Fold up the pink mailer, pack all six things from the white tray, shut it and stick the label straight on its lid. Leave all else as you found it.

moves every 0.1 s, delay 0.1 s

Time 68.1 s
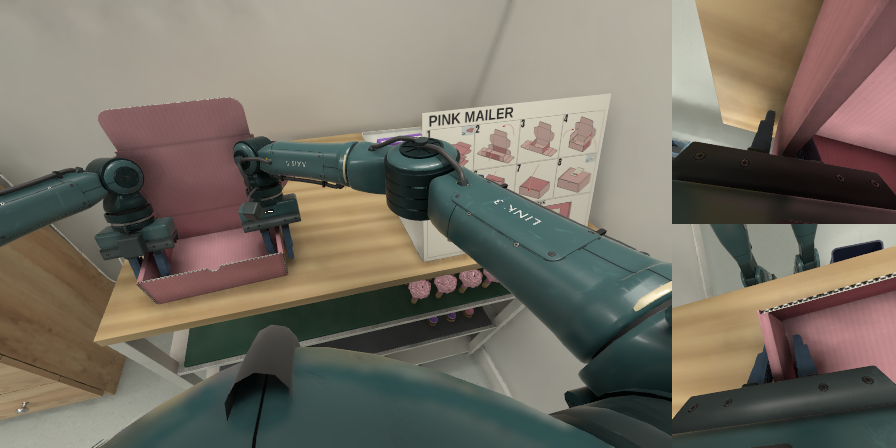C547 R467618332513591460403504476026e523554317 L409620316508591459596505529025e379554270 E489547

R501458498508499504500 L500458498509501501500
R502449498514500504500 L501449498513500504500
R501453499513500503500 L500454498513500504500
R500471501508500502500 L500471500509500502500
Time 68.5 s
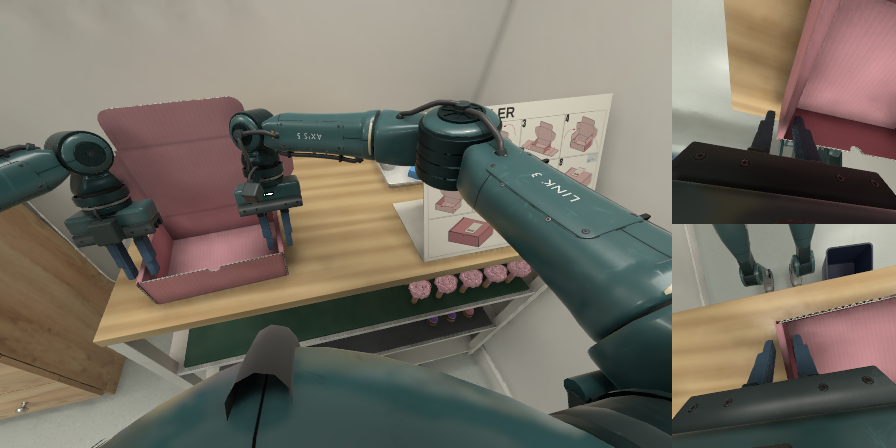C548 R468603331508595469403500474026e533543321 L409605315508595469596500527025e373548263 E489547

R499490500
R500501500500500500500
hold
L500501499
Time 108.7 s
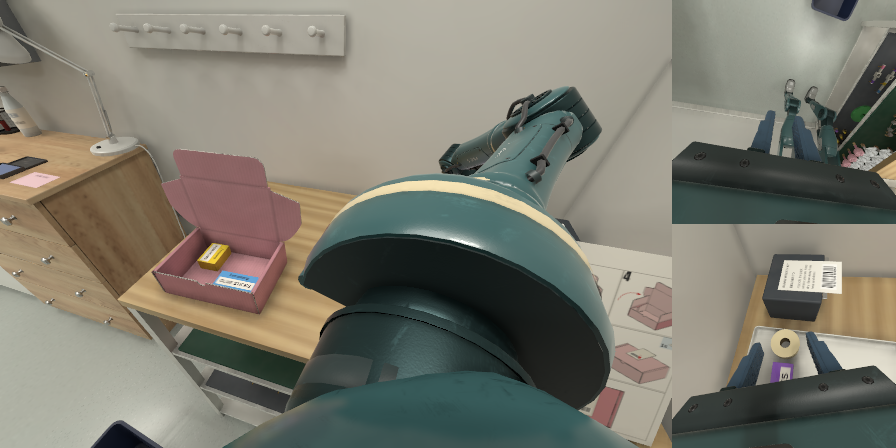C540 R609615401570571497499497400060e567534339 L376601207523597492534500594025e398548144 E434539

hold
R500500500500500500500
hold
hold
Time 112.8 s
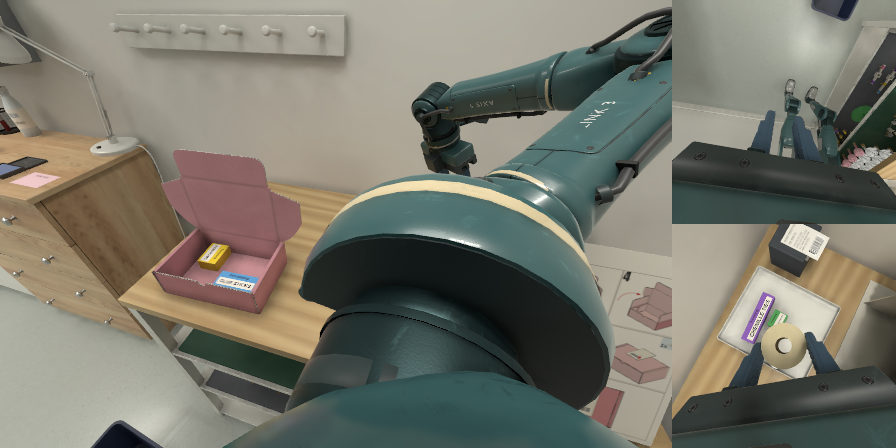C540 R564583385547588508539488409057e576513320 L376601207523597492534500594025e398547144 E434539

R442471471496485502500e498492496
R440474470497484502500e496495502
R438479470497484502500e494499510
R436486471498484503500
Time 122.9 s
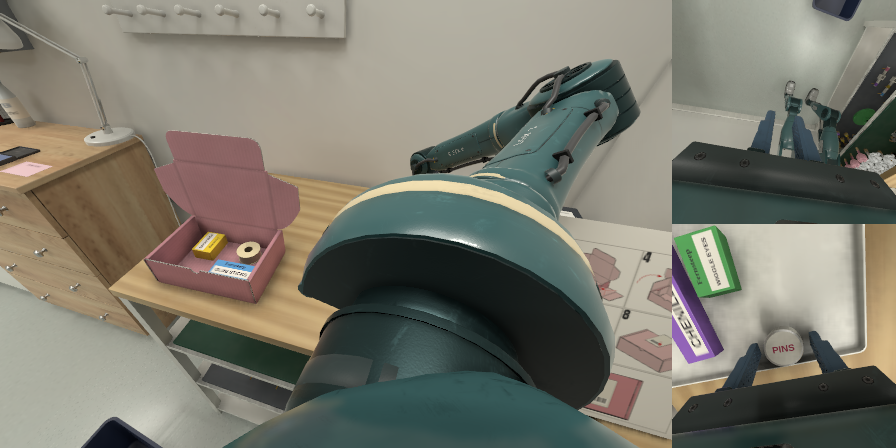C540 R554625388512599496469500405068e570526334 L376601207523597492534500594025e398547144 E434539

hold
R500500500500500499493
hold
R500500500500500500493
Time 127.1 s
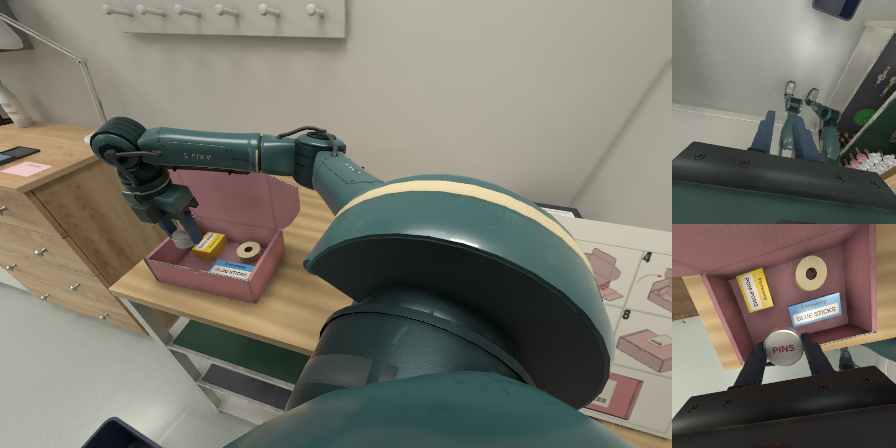C540 R414598354504599511597499474049e489553355 L376601207523597492534500594025e398547144 E434539

R491508505
hold
hold
hold
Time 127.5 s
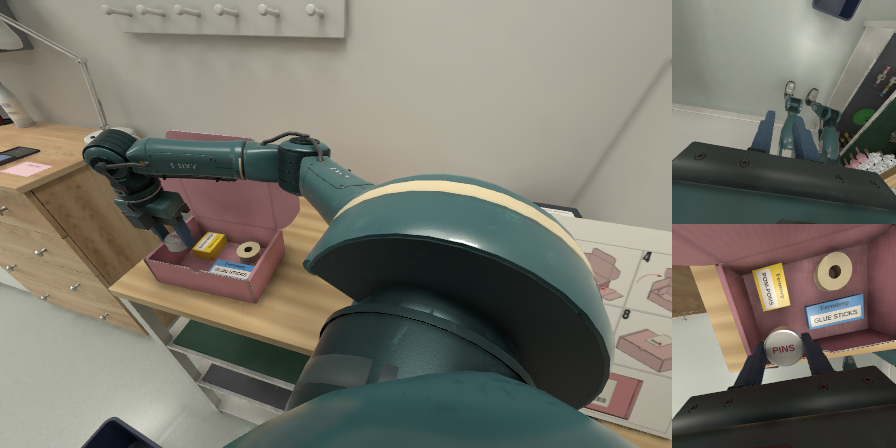C540 R410601356503599513597500477049e483554352 L376601207523597492534500594025e398547144 E434539

R500513504
R501525507500501500500
R501533506
R500533503
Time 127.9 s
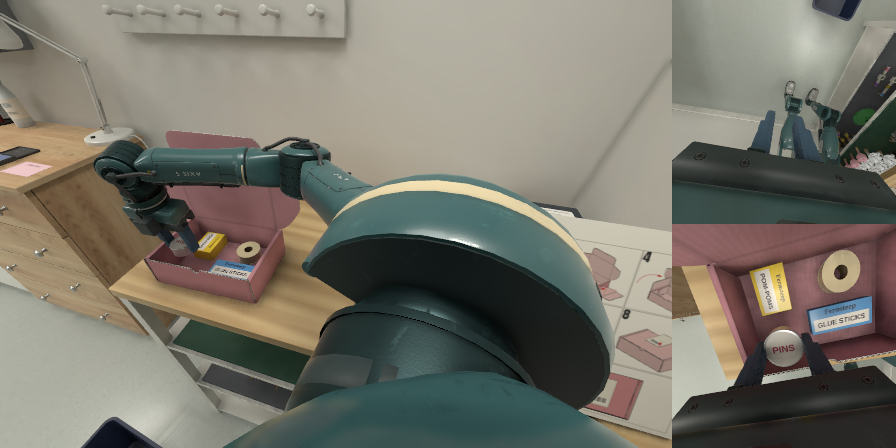C540 R410608358503599512597500476049e483556352 L376601207523597492534500594025e398547144 E434539

R500533500
R501532500
R500523500
R500514500
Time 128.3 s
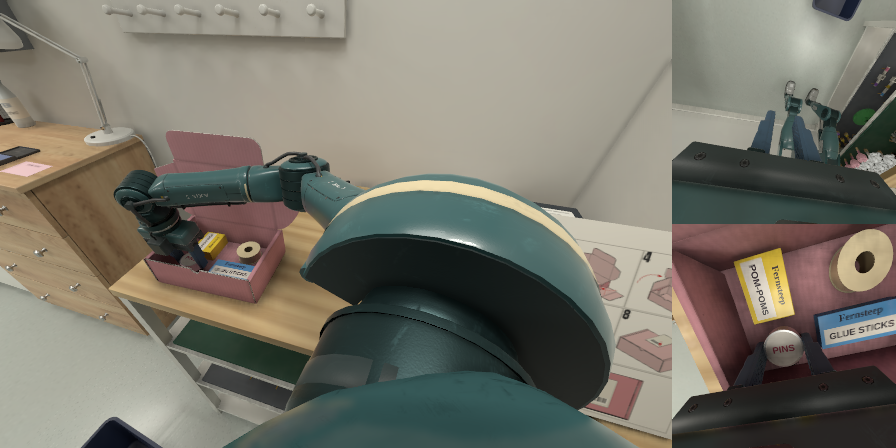C540 R410621358504599512597500476049e483562351 L376601207523597492534500594025e398547144 E434539

R500508499
R500505500
R500502500
hold
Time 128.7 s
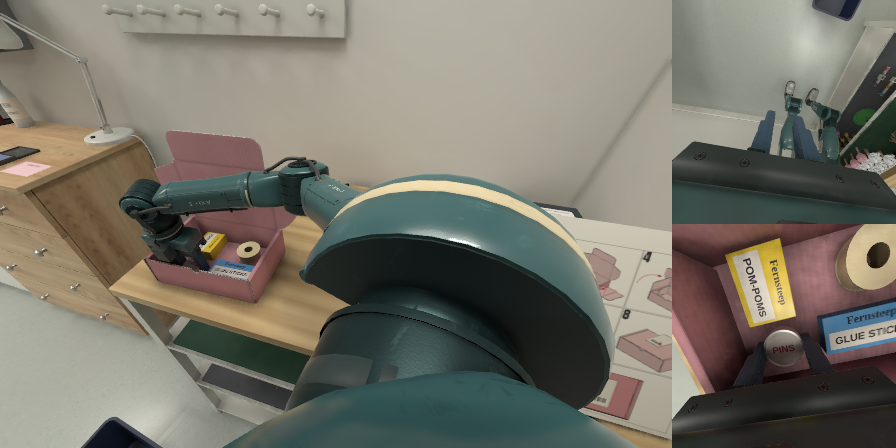C540 R410624358503599512597500476049e483563350 L376601207523597492534500594025e398547144 E434539

hold
R500501500500500500515
R500501500500500499510
hold
R500500500500500500500
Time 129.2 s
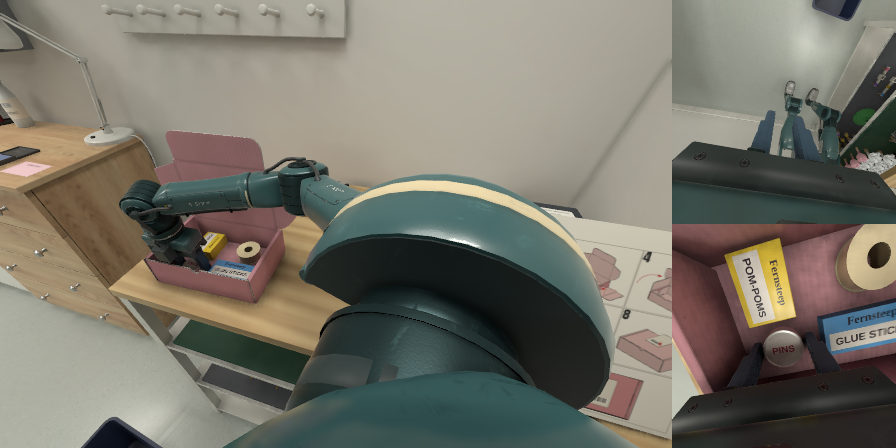C540 R410625358504599513597499476059e483563350 L376601207523597492534500594025e398547144 E434539

hold
hold
R500497500e500496500 L500498500e500496500
R500491500e500490500 L500491500e500490500
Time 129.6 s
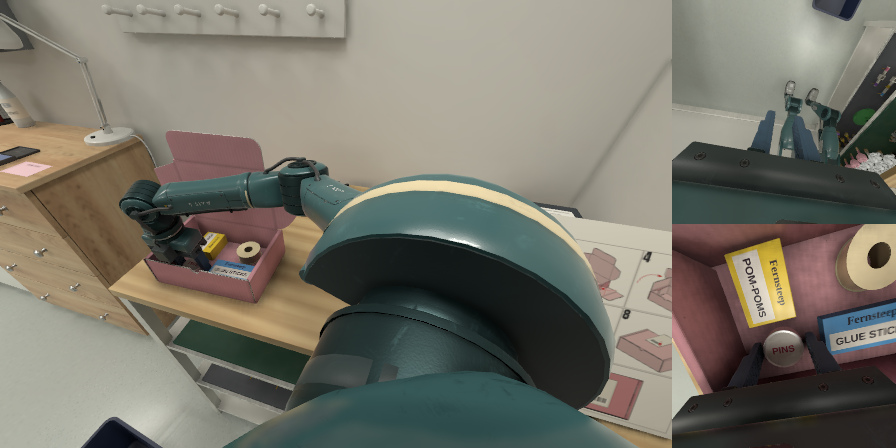C540 R410625358504599513597500476059e483564350 L376601207523597492534500594025e398547144 E434539

R500482500e500482500 L500482500e500483500
R500477500e500478500 L501477500e500478500
R500476500e500477500 L500477500e500477500
R500481500e500479500 L500481500e500479500
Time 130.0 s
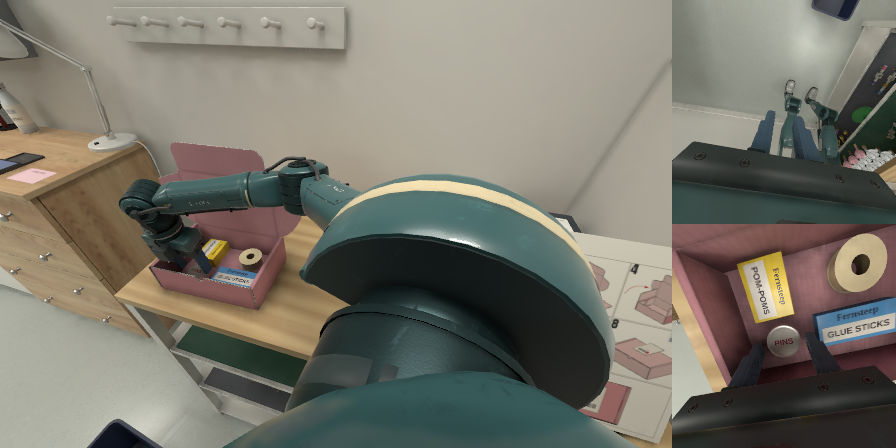C540 R410624358503599513597500476059e483564350 L376600207523597492534500594025e398548144 E434539

R500489500e500487500 L500488500e500486500
hold
hold
hold
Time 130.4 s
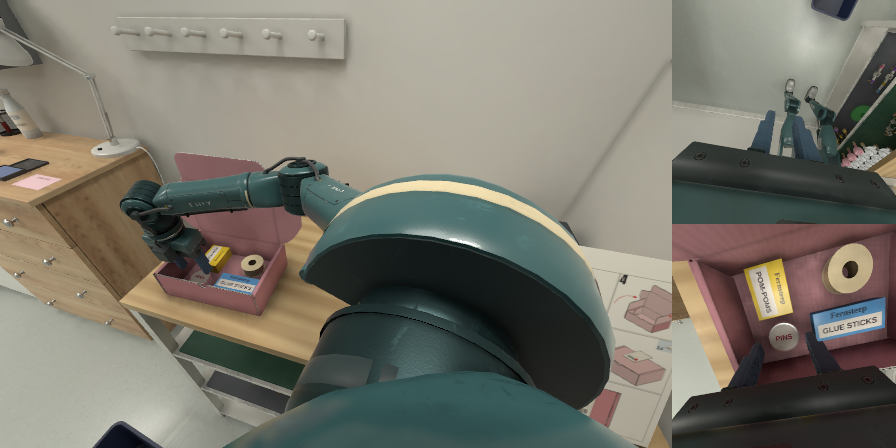C540 R410625358503599513597500476059e483563350 L376601207523597492534500594025e398547144 E434539

hold
R500478499
R504459498500501501500
R524460491499507502500
R549474484498514502500
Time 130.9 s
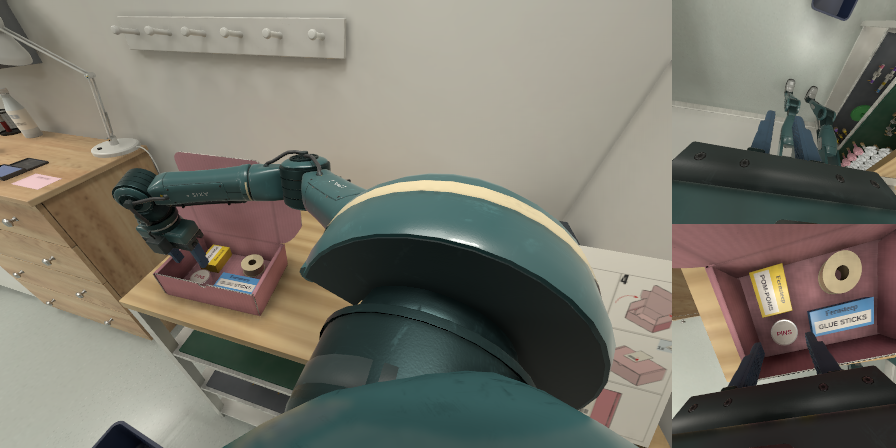C540 R410616358503599513597500475059e484560351 L376601207523597492534500594025e398547144 E434539

R563481482497518503500
R566481483497519503500
R567481486496519503500
R567481489496520502500
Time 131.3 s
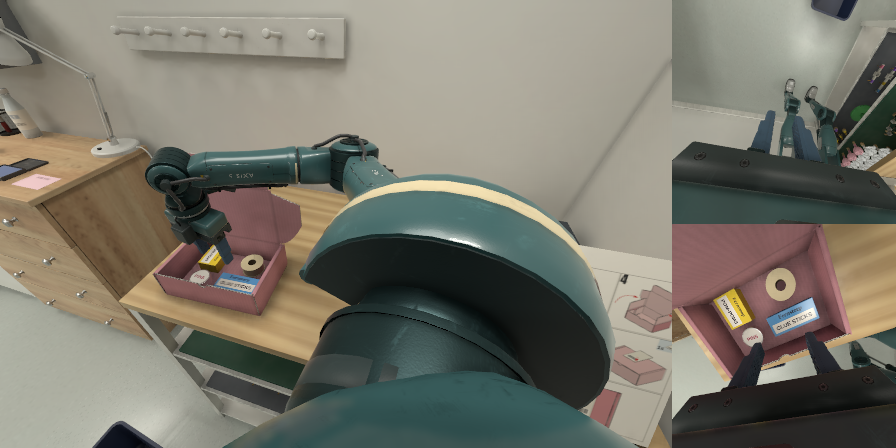C540 R433606351501600510589504454059e507556358 L376601207523597492534500594025e398547144 E434539

R567482494496521502500 L500500500
R567482499496521502500
R567482504495521502500
R568484509495522501500
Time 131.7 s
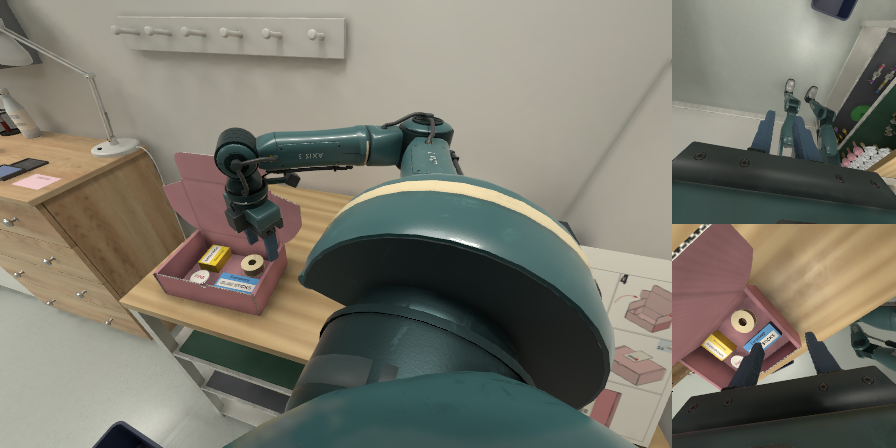C540 R458599348498600506574505433059e537546357 L376601207523597492534500594025e398547144 E434539

R566486516495522500500e564469462
R566487521496522499500e556475458
R563490527496522499500
R562494532497521498500
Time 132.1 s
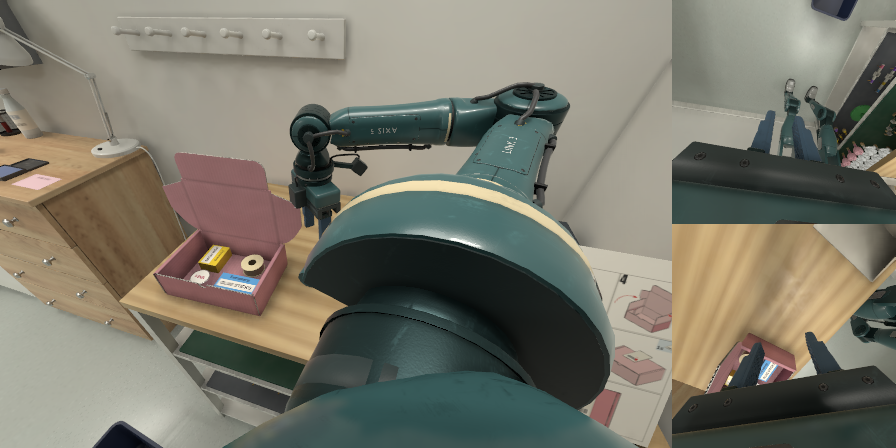C540 R489593355498600499547500412059e564533342 L376601207523597492534500594025e398547144 E434539

R559498537497519497500
R557501540498518495500e513494483
R556505543498518494500e506498492
R554508544499517494500e500500500
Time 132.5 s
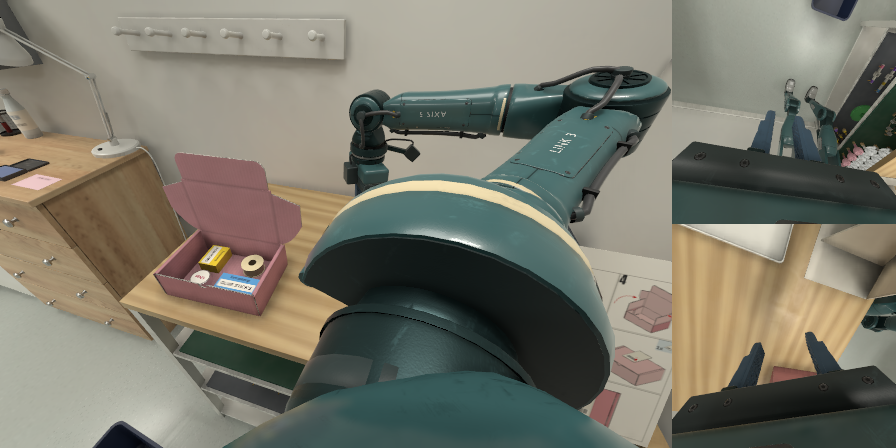C540 R511591368500600495523496403059e575527330 L376601207523597492534500594025e398547144 E434539

R553513545500515493500
R552517544501513492500
R552521544502512491500
R552524542502511491500e486509518
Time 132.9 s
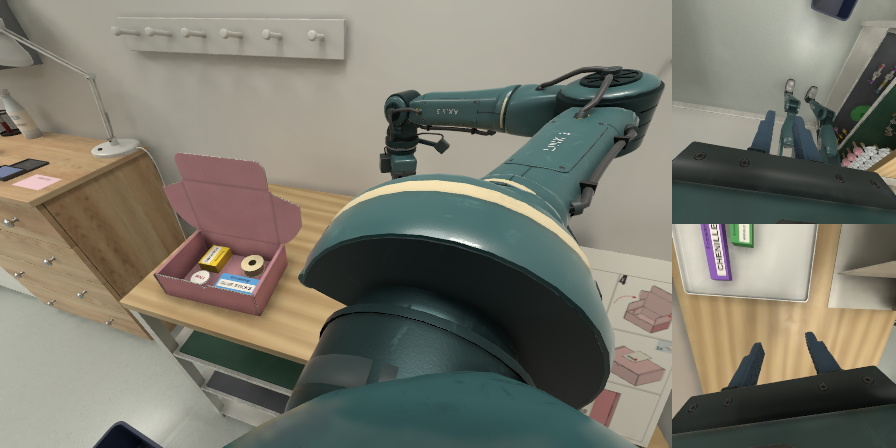C540 R536596388508599493496493400059e573527331 L376601207523597492534500594025e398547144 E434539

R551528539502510491500e484514520
R552532536502509491500e481516521
R553535532503507491500e479518522
R550534526503505492500
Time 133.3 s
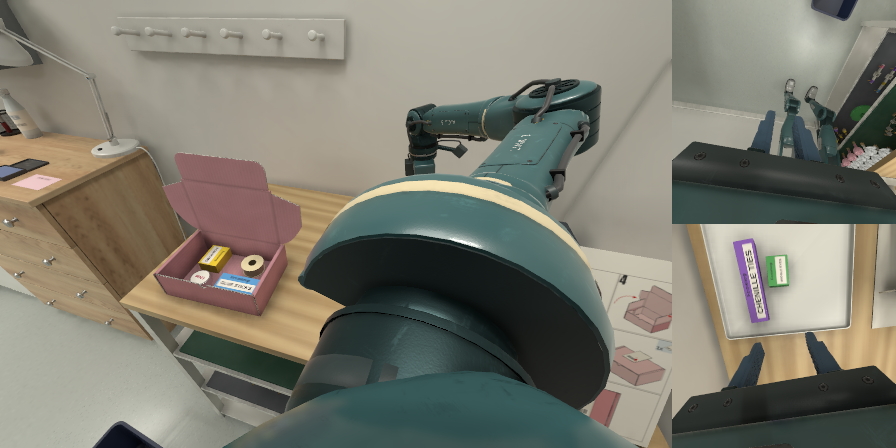C540 R558608405518598492480496402059e566532339 L376601207523597492534500594025e398547144 E434539

R531522516502503495500
hold
hold
hold
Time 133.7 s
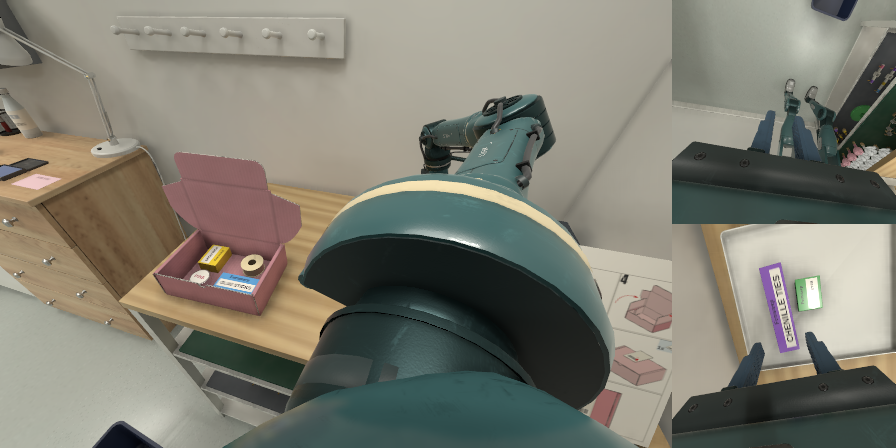C540 R572617412524597493474499403059e560537345 L376601207523597492534500594025e398547144 E434539

hold
hold
hold
R499500501
hold
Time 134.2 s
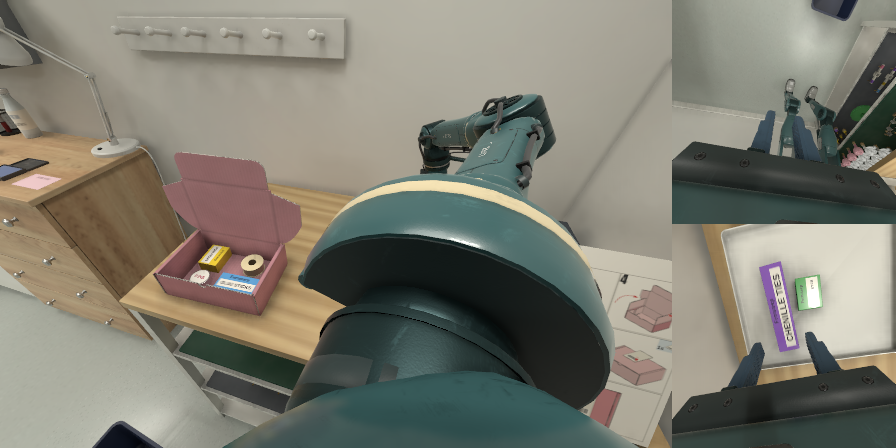C540 R572617412525597493474500403059e560537345 L376601207523597492534500594025e398547144 E434539

hold
hold
R511507497500500500497
R520516494
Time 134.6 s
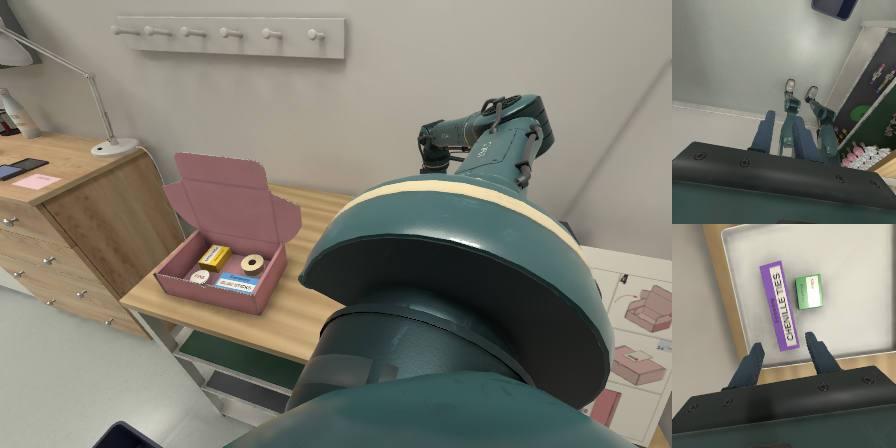C540 R572617412525597493474500403057e560537345 L376601207523597492534500594025e398547144 E434539

R518526495500499500500
R509531498
R503530500
R501526500
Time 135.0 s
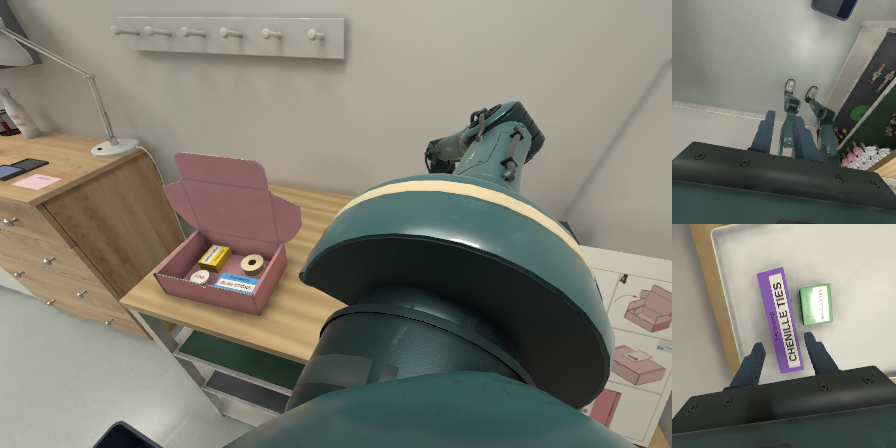C540 R578629410525597493475499403056e558540347 L376601207523597492534500594025e398547144 E434539

R500520500
R500514501
R500508501
hold
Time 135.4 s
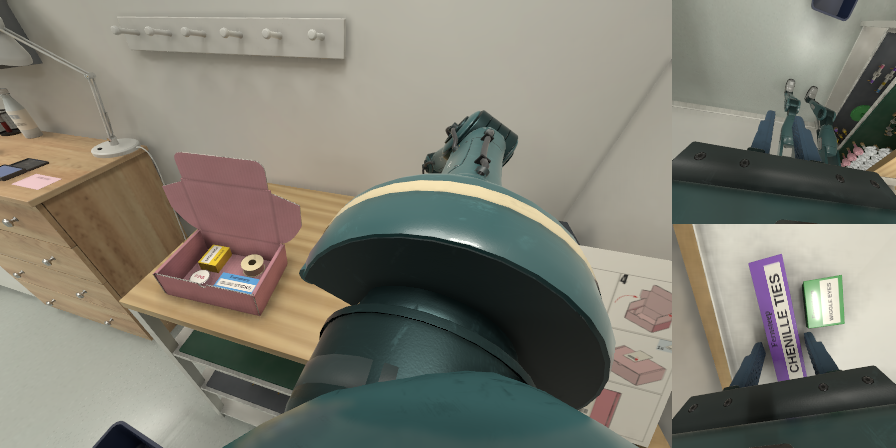C540 R578636410525597493475500403056e552545350 L376601207523597492534500594025e398547144 E434539

hold
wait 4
R501499500
hold
hold
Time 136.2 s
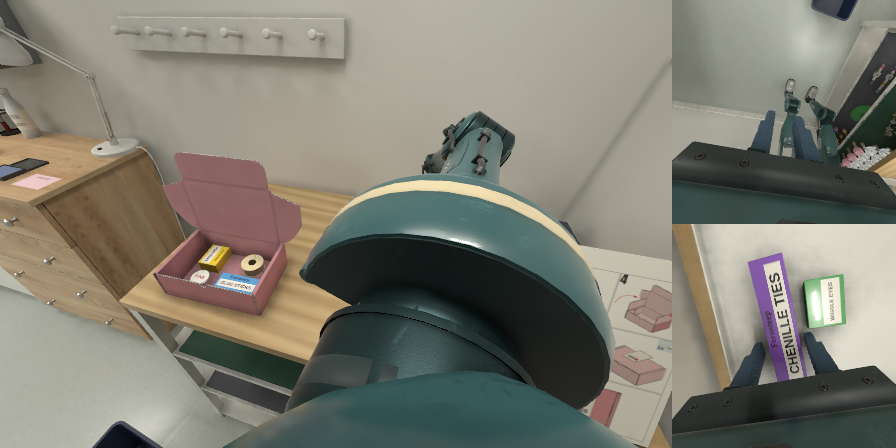C540 R578637410525597493475500403056e552545351 L376601207523597492534500594025e398547144 E434539

hold
R500500500501500500493
hold
R500500499500500500493
hold
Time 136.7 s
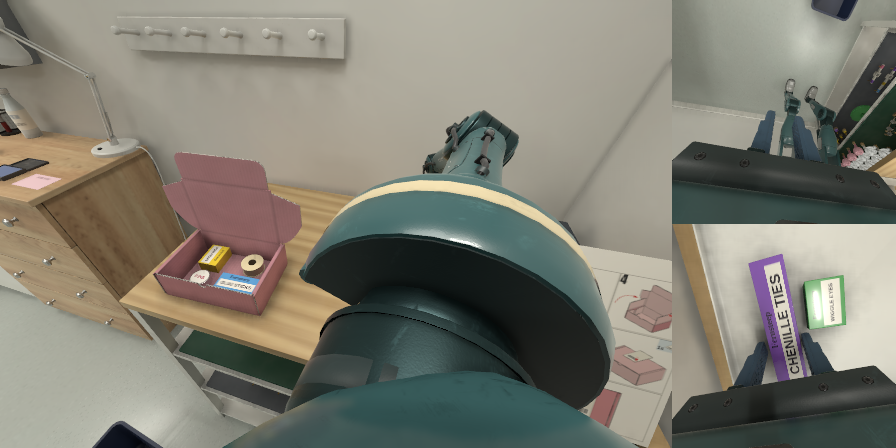C540 R578636410525597494475500403045e552544350 L376601207523597492534500594025e398547144 E434539

R499501500500500500493
hold
R500500500500500500493
hold
R500500500500500500493
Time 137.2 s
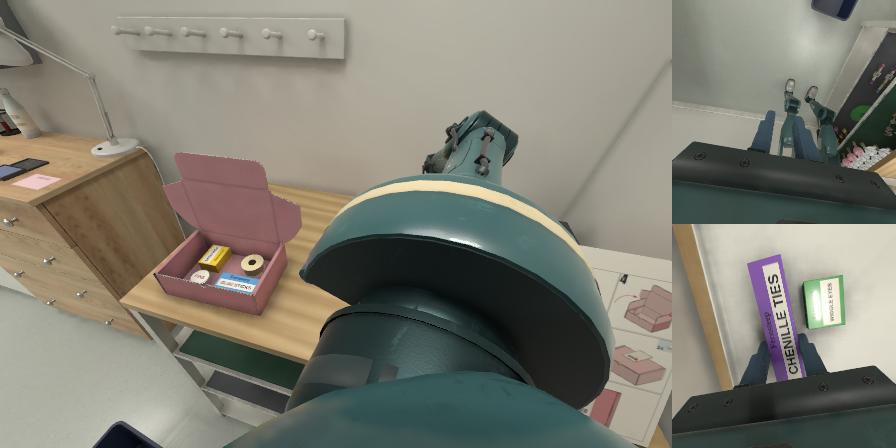C540 R578637410525597494475500403039e552544350 L376601207523597492534500594025e398547144 E434539

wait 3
R500498500
R500492500
R500481499
R500467499
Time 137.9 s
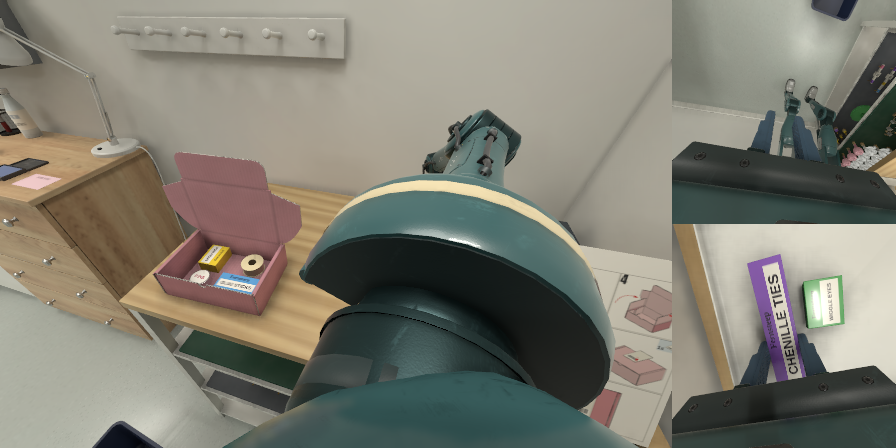C540 R578636410525597494475500403038e554544350 L376601207523597492534500594025e398547144 E434539

R494456506499497501500
R482450516497490502500
R469450514495484503500
R461452500494480504500e511488491
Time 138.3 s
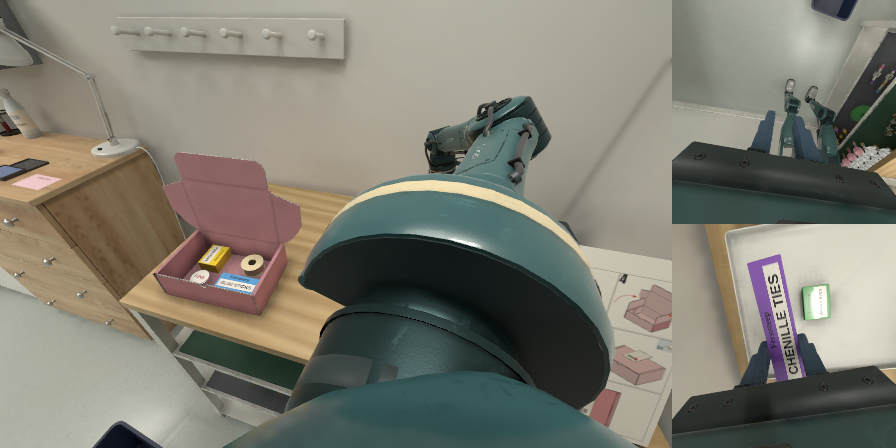C540 R575618413524597494481499402038e559538346 L376601207523597492534500594025e398547145 E434539

R458455483495479504500e522483481
R456459471496478505500e525480476
R455466462496478505500e523483476
R453471457495478505500e520487477
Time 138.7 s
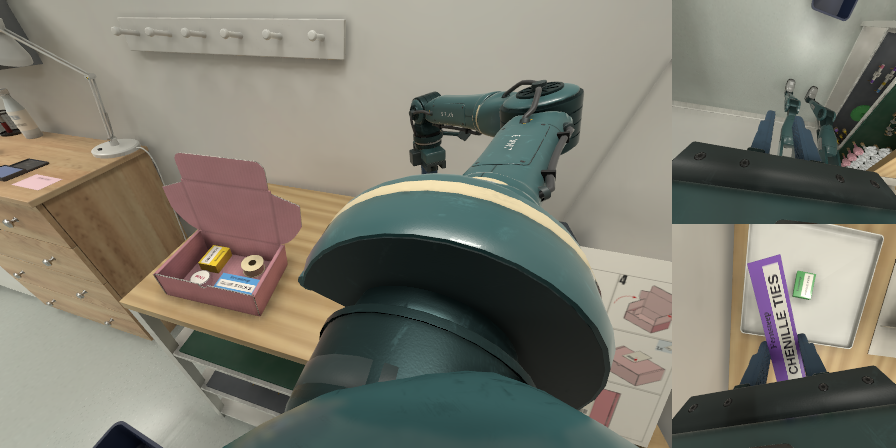C540 R558599408521598495511493401038e566531340 L376601207523597492534500594025e398547145 E434539

R453475454495479505500e516490480
R454478453495479505500e513493483
R453481451496477505500e511495485
R453484450496476505500e508498489
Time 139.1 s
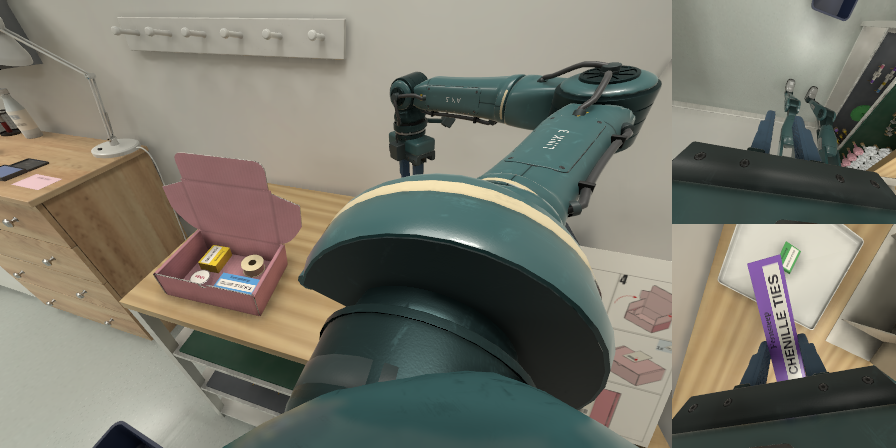C540 R542588392518598497538490408038e573526331 L376601207523597492534500594025e398547144 E434539

R452487449496476505500e505501494
R452489450496475505500e501504500
R450491451497474506500e497506506
R448494451497472506500e492508513
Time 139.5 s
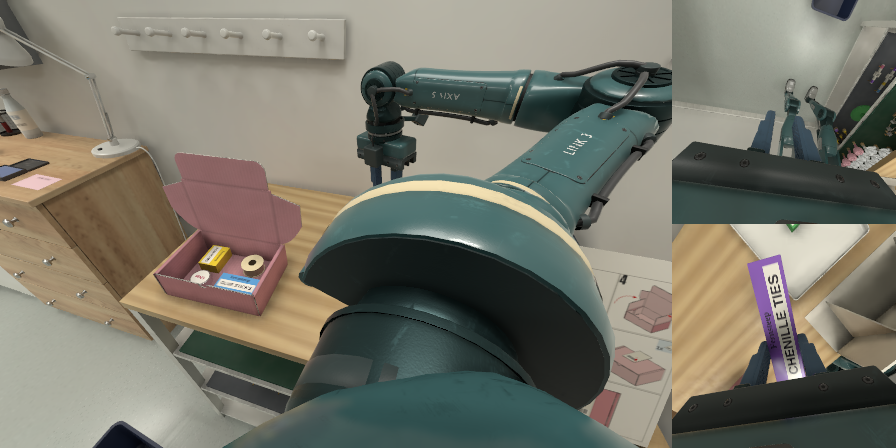C540 R521580369512599499570491430038e576526327 L376601207523597492534500594025e398547144 E434539

R446497452497470506500e485512522
R445500454498468506500
R444504458499467506500
R443508462499465506500
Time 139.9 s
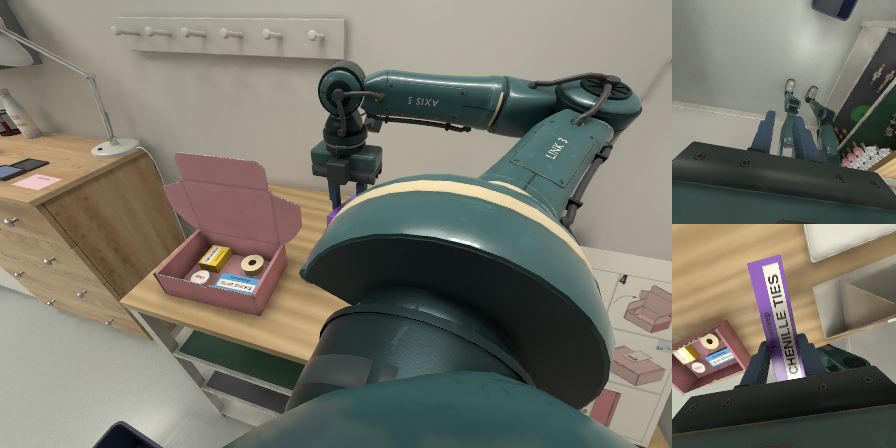C540 R499578350505600501594496465038e570530336 L376601207523597492534500594025e398547144 E434539

R443512468500464506500
R444515474501463506500
R447519482502463505500
R449522491503463505500
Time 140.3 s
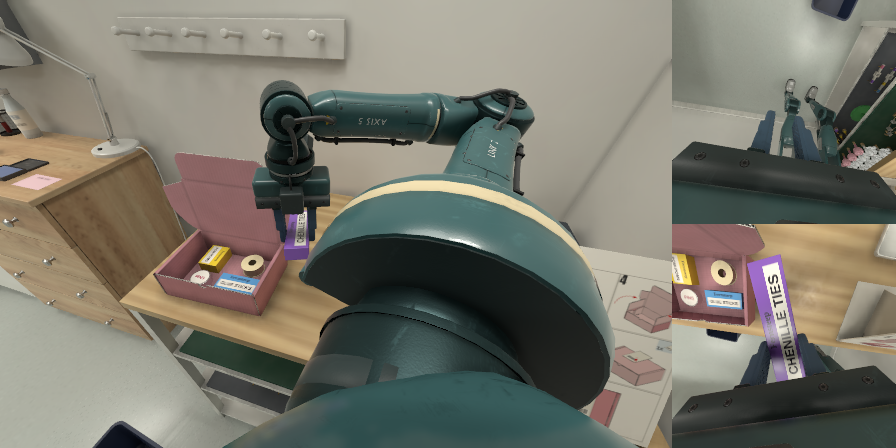C540 R476583337496600503599503515038e551538351 L376601207523597492534500594025e398547144 E434539

R452526499504464505500
R453529507505464506500
R456533516506464506500
R458536524507464505500
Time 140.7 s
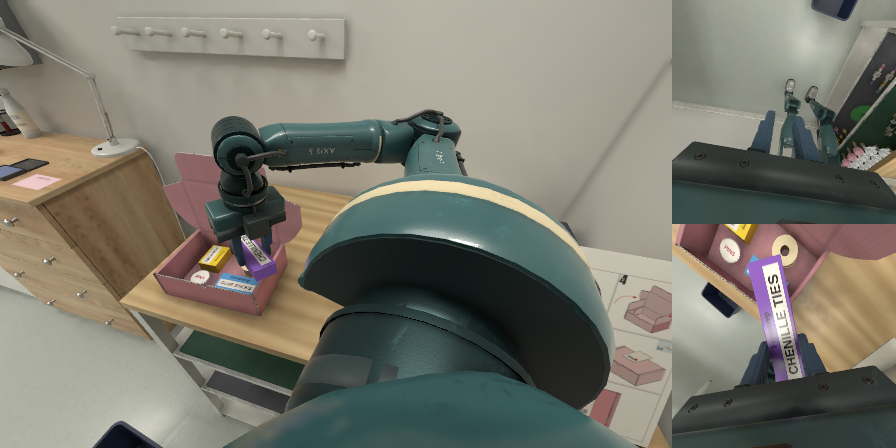C540 R455593336487599505577507563038e533548358 L376601207523597492534500594025e398547144 E434539

R468530522506472504500
R484516513503486502500
R496504504501496501500
hold
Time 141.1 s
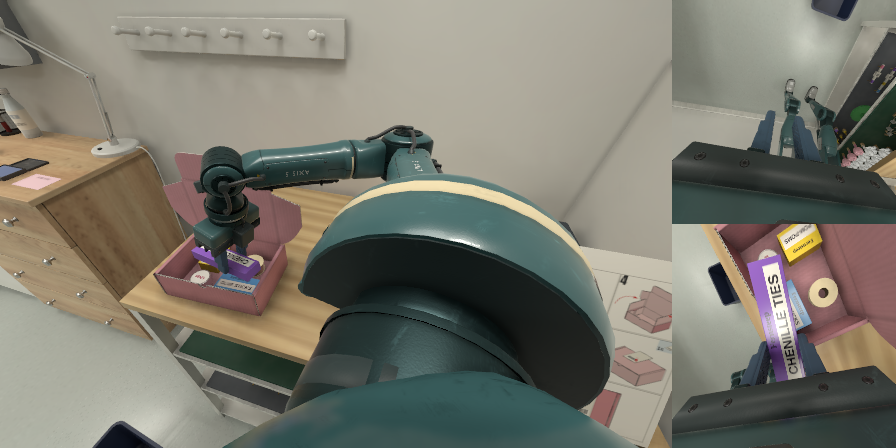C540 R442604343480598505547505588038e526553358 L376601207523597492534500594025e399547144 E434539

R501500500
hold
R498503503501498500500
R486516517504487502500
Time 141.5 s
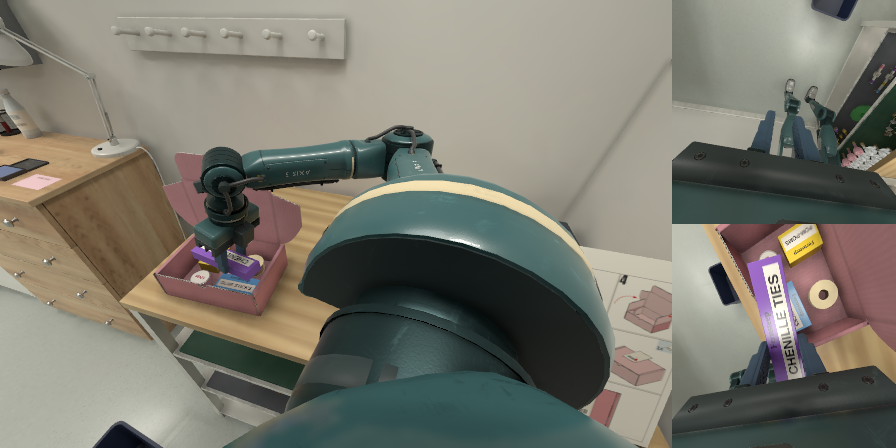C540 R442604344479598506547505588038e526553358 L376601207523597492534500594025e398547144 E434539

R475529530506476503500e489506501
R480524525504481502500e489506500
R491509511e496502500
R500501501501499501500
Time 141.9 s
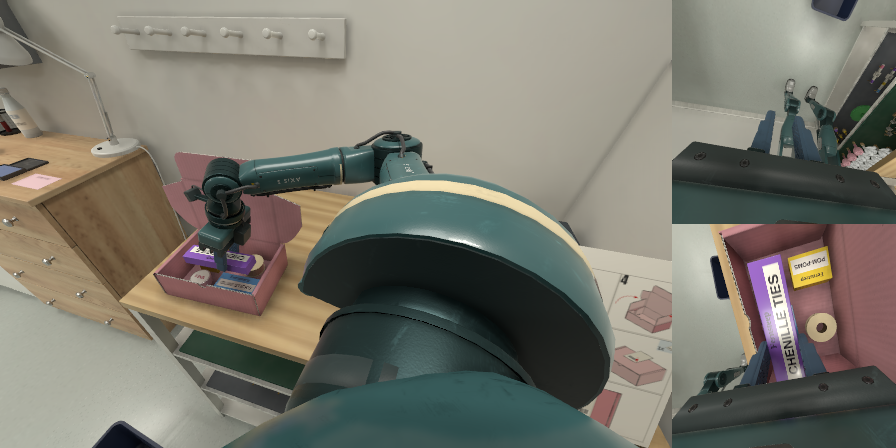C540 R435612352476597506525500597038e523555358 L376601207523597492534500594025e399547144 E434539

hold
hold
hold
hold
R500513499
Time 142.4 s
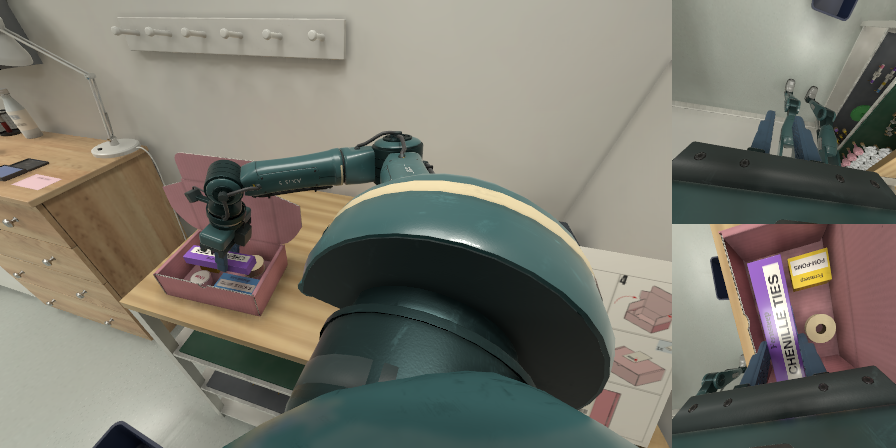C540 R435613353475597507524500597038e523555359 L376601207523597492534500594025e398547144 E434539

R500528500
R500536500
R500533500
R500524499
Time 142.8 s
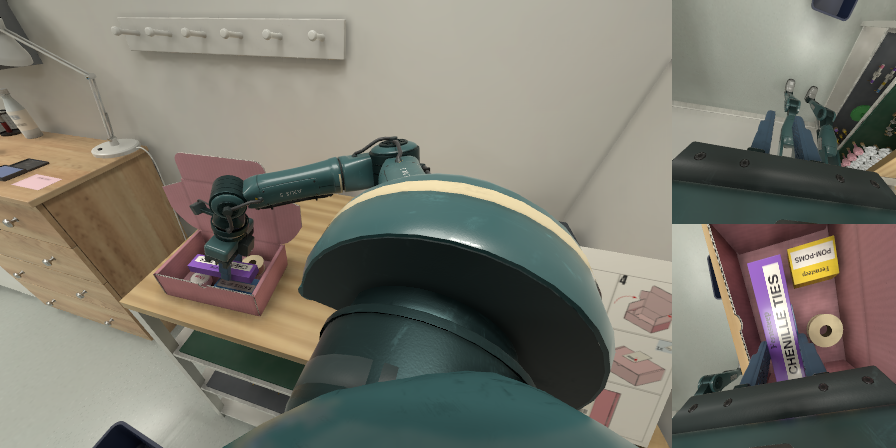C540 R435622353475597506525500597038e522558358 L376601207523597492534500594025e398547144 E434539

R501515500
R501508500
R500505500
hold
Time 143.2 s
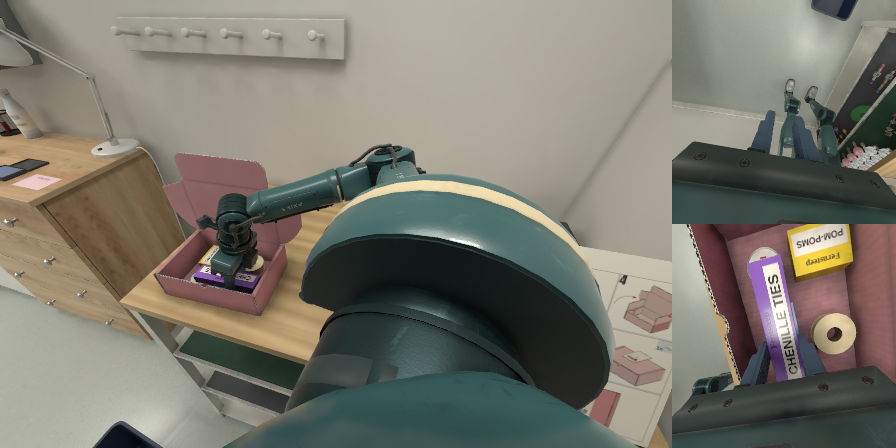C540 R435629352475597506525500597038e522560358 L376601207523597492534500594025e398547144 E434539

hold
R500502500500500499514
R500502500500500499510
hold
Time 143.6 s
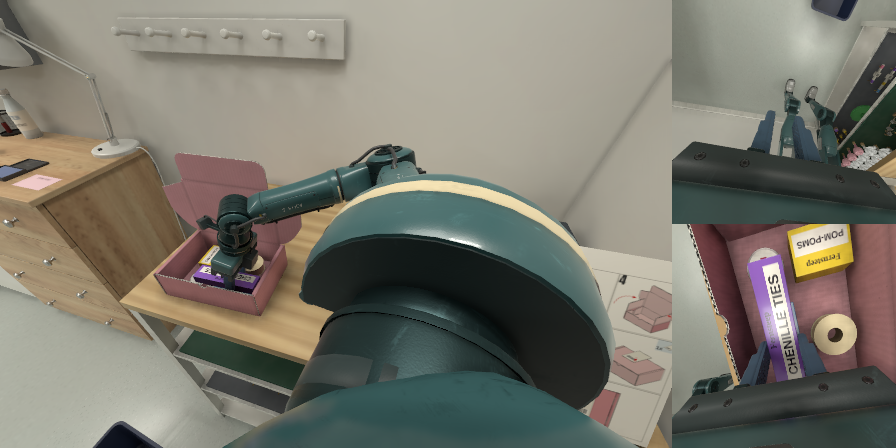C540 R434630353474596507525500597043e522561358 L376601207523597492534500594025e398547144 E434539

hold
hold
hold
R500498500
R500488500
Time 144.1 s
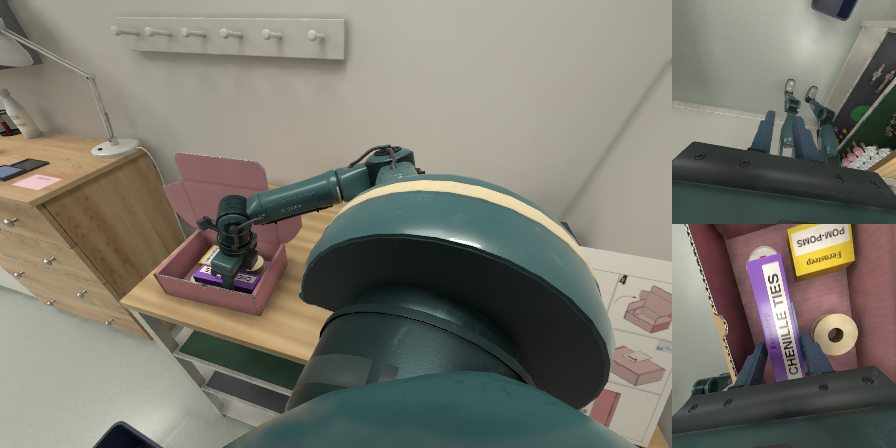C540 R434630352475597507525500597048e521561358 L376601207523597492534500594025e398547144 E434539

R500476500
R500463501
R504456499500500499500
R522455495499502493500
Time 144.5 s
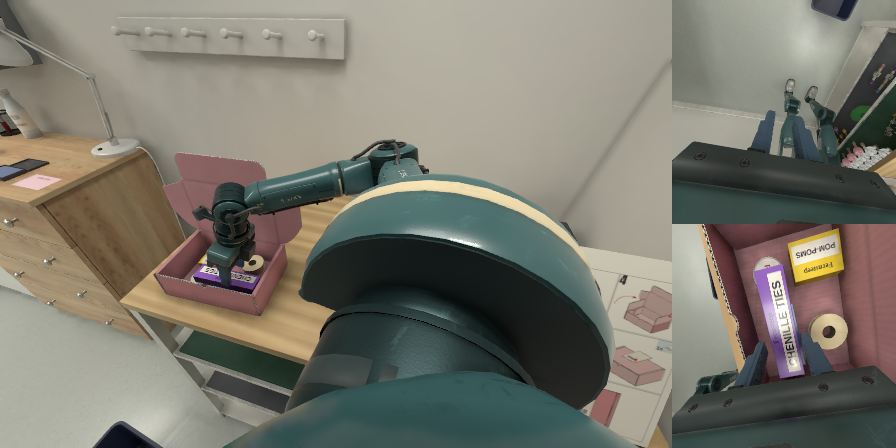C540 R435621353475597507525500597048e523558358 L376601207523597492534500594025e398547144 E434539

R544458491499505488500
R560468491498506486500
R569478493498506486500
R572489497498505487500
